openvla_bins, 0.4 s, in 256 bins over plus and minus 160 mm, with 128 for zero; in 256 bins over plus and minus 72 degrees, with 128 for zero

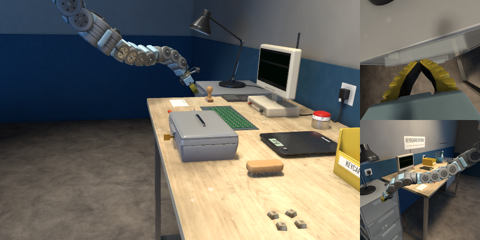R 101 -171 1820, 51 70 51, 21 47 -86, 0. Base. Camera 1250, 2 -95 -31

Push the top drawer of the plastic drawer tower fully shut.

123 126 126 128 128 128 0 128 128 128
